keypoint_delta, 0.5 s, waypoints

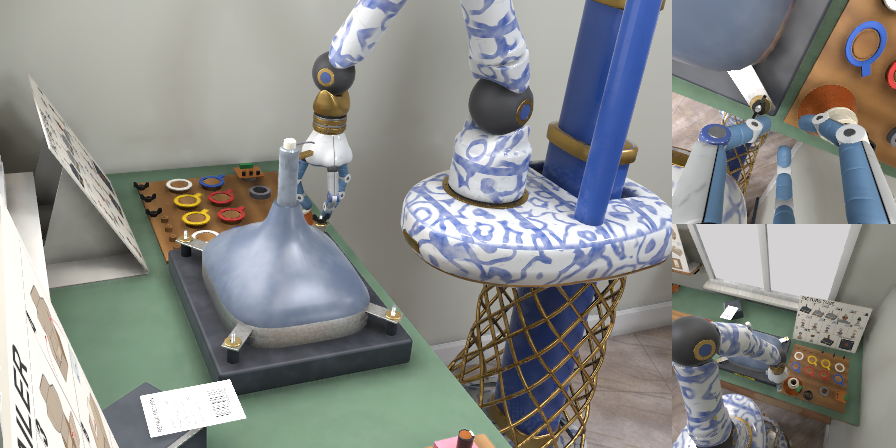R 24 626 1291, -1 100 0, -30 0 95, 38, tips 0 -25 146, 24 14 147, -24 14 147. Base. Camera 711, 4 46 89, 100 -8 0

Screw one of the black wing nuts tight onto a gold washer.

R482501474503500496500500505t500498501i500500500m501500500 B500500500
